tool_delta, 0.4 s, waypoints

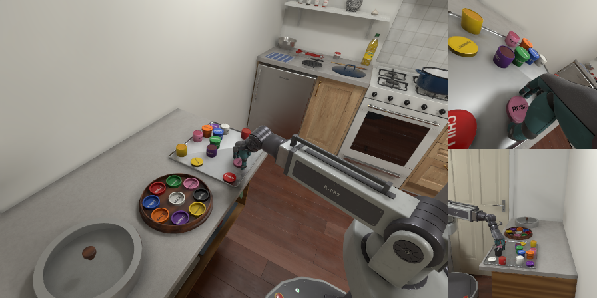R 128 685 835, 0 100 0, -29 0 96, 64, tips 15 8 122, 24 87 123, 7 87 123, -9 31 78, -18 32 70. Camera 1565, 5 60 80, 100 -9 0

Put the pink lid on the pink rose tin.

R500500500500501500491t500505500i500496500m500495500r500499498l501500501
